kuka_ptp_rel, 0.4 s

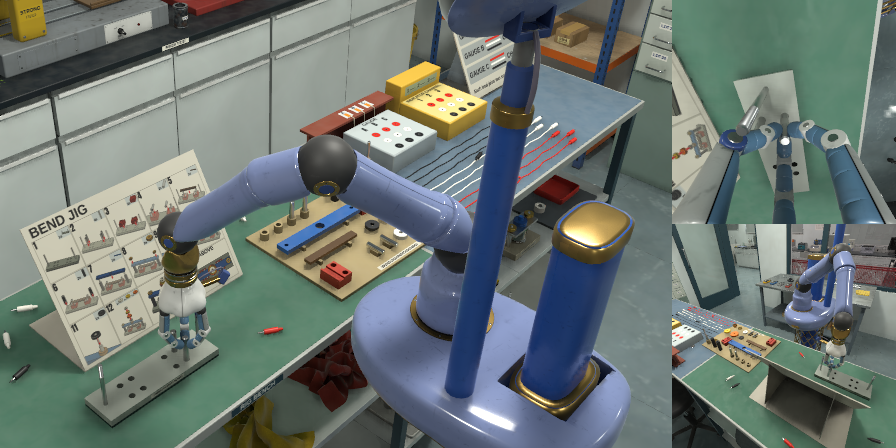R joints -64 48 -31 93 32 48 -119, 428 351 73, -1 1 -100, -76 65 1, 6, tips 0 -11 146, 11 6 146, -9 6 146. Torso joints 595. Base. Camera -541 1114 1218, 51 -64 -58, -75 -66 5

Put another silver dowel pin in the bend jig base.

PTP_REL {A1 0.33, A2 0.54, A3 0.46, A4 0.09, A5 0.23, A6 -0.70, A7 -0.22}
GRIP(0.0)
